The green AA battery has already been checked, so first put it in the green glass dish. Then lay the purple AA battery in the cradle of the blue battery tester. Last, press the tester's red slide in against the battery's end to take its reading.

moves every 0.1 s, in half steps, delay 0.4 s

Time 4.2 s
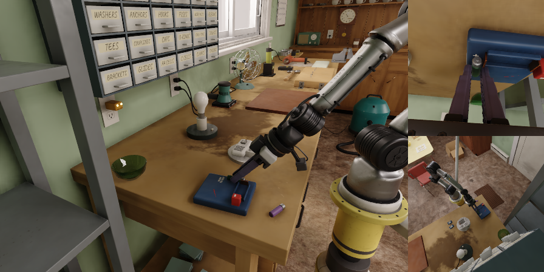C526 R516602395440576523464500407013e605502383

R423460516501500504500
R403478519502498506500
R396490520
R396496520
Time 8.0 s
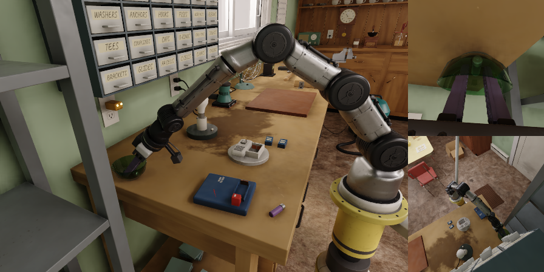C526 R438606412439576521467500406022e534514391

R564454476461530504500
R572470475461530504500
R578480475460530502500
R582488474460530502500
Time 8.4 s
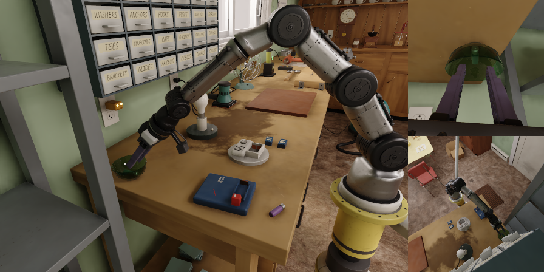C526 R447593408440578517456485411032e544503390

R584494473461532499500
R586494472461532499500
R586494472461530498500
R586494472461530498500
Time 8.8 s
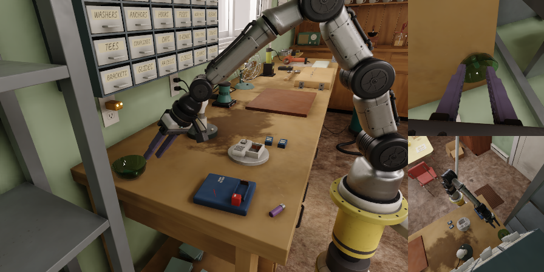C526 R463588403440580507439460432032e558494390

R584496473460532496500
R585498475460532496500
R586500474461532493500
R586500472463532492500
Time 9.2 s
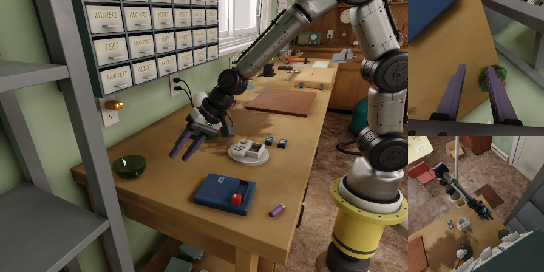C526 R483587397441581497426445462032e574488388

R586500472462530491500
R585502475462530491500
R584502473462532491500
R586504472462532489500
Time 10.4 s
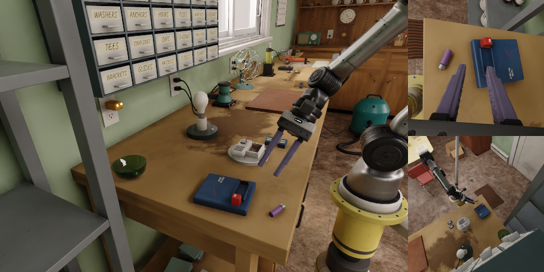C526 R541588378446577467428478565032e620489374

R496520489489510493500e487506516
hold
hold
hold
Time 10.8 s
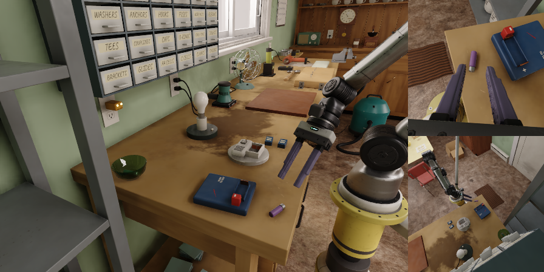C526 R546593374448575460438498578032e620493372

R488518492e492512514
R479536484e484524525
R475546479e476528528
R475546479
R481538484
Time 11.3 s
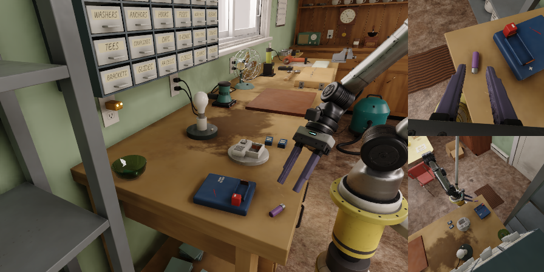C526 R545596373448575460439500579032e619494374

R486528490
R492514495
hold
hold
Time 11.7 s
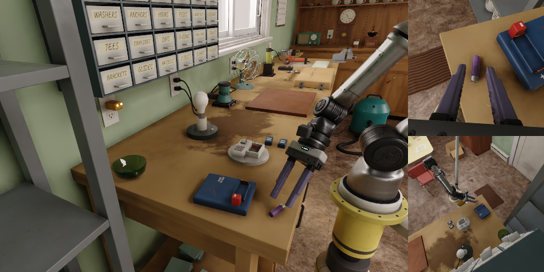C526 R540605368448576460439500579032e614500379

hold
R500500500500500500468
hold
hold
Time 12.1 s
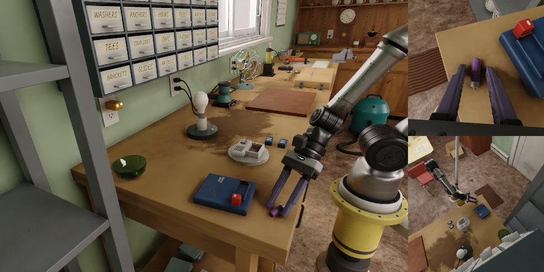C526 R538607368448576460439500579032e612501380

hold
hold
hold
hold
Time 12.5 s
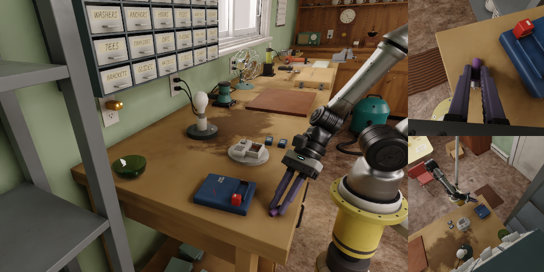C526 R538607368448576460439500579013e612501380

hold
R500478500500498500500
R500452500502496499500
R500434500505486496500
R498430501509476495500
R486442509510472492500
R469460520510472492500
R454478530508470493500
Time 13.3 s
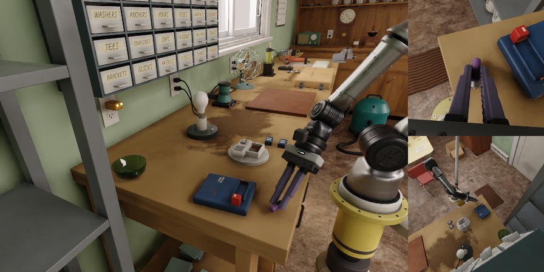C526 R538598368451577459435499576013e615495379

R443492536507470495500
R437500538507470495500
R441504537506472493500
R455510528503476497500
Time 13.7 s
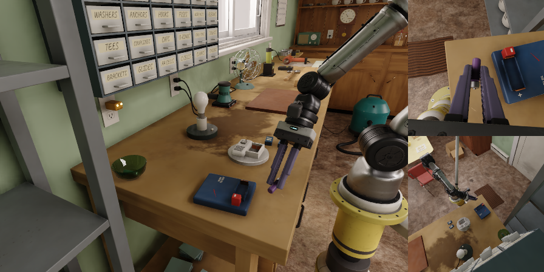C526 R532589372465583456420498559013e606488382

R472514517502484499500
R488510507502492499500
hold
R500500500
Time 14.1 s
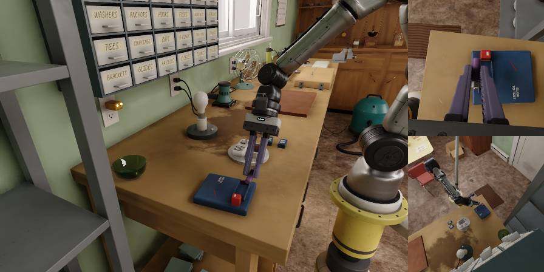C526 R521589379477585453410500543013e586489389

hold
R500504500
R500522500
R500542500
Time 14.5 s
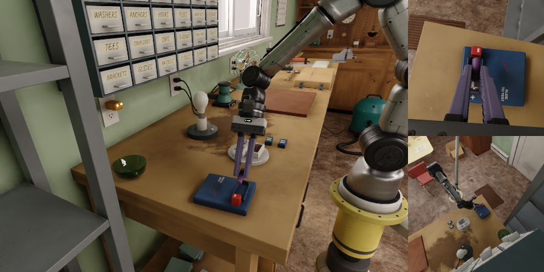C526 R519591380481586453407500538013e583490390

R498544501
R499534503
R501518502
hold
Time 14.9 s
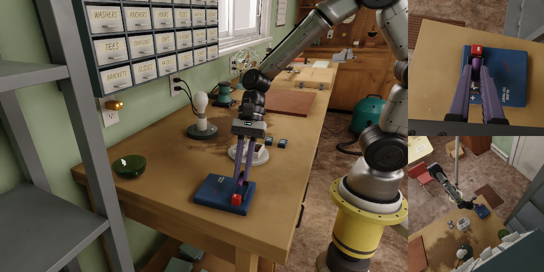C526 R519596380481586452407500538013e580492392

hold
hold
R500500500500500500510
R500500500500500500509
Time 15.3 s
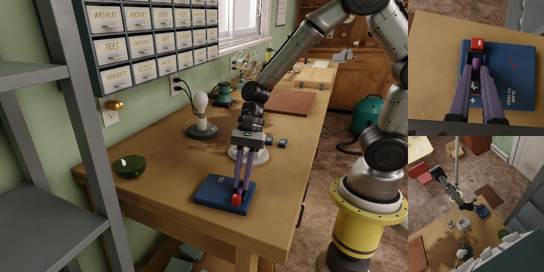C526 R519600381480586453407500538013e578493393

hold
hold
hold
hold
R496474500504502509540
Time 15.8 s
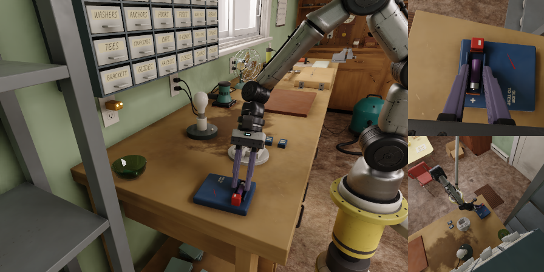C526 R519600381480586453407500538022e578493393

R489450498507506519540
R476452492510508526540
R462464484510510533538
R454472481511510534500
R454478481510508533500
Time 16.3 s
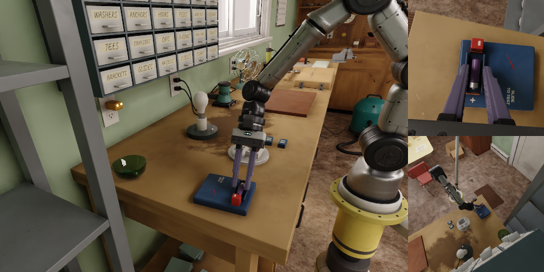C526 R518596381475586454408494539035e584491390

R462496484509508529500
R475514490507506523500
R489524498505504513500
R496524501
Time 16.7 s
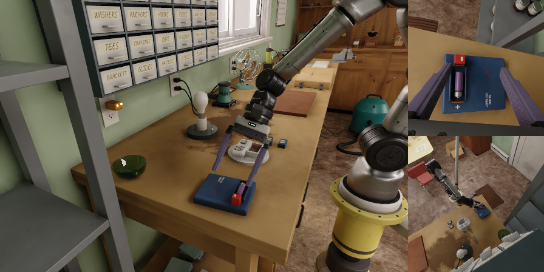C526 R509589377453580464415470544080e593491385

R502518506
R507516512
R508514516
R508514516
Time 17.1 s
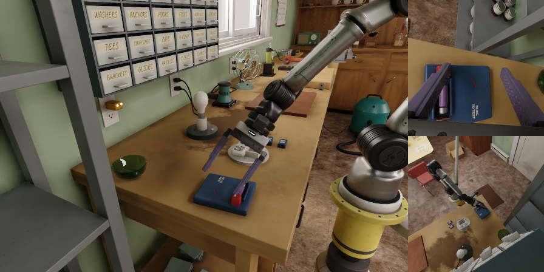C526 R505592376440574469422456545080e595496385

R507514514
R507514512
R505514509
R505514509
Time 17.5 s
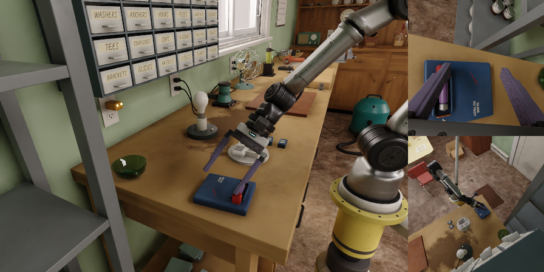C526 R506592378441574469422457546079e595496385

hold
hold
R503514503
hold
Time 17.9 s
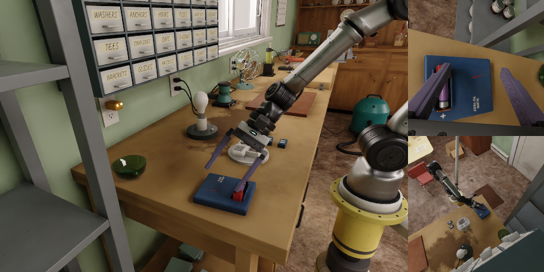C526 R506592380440574468422457546079e595496385

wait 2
R503514501
R500512496
R498508488
R496506482
R496502482
R497496486
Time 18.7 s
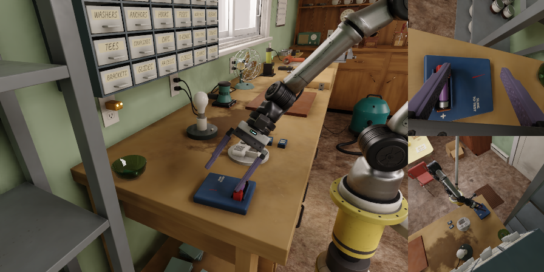C526 R506592380440574469422457546079e595496385

R499486492
R502462499
R508438504
R521424509
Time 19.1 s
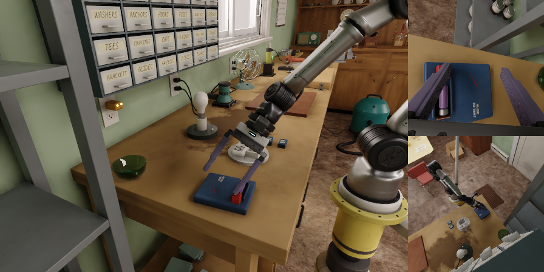C526 R505591377440574469422457546080e595495385

R532424516
R532438518
R526456514
R514478508
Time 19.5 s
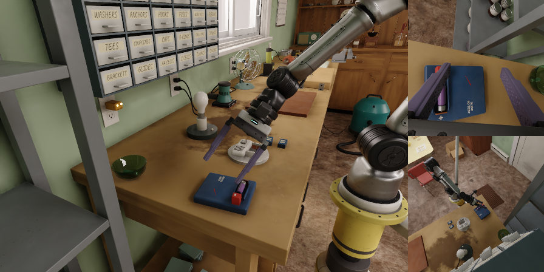C526 R507579377440574470422456545080e602490383

R505494502
hold
hold
hold
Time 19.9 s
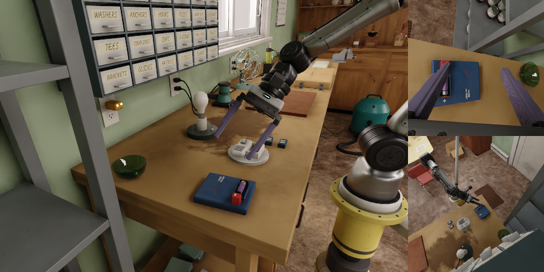C526 R513569380440574470422456545080e611487380

hold
hold
hold
hold
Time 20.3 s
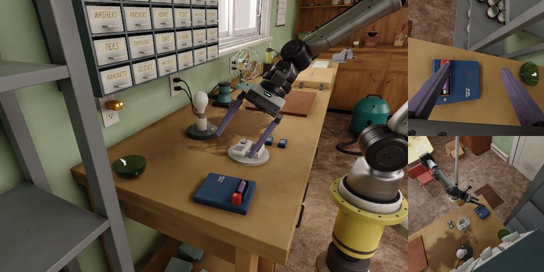C526 R513569380441574469422457545080e611487380

hold
hold
hold
hold
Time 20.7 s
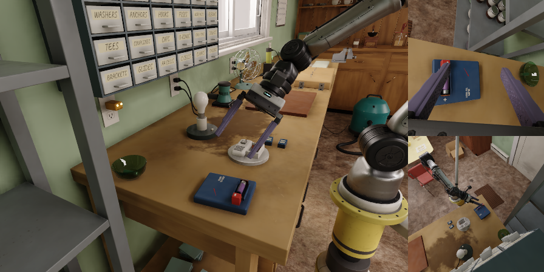C526 R513569380441574469422457545080e611487380

done
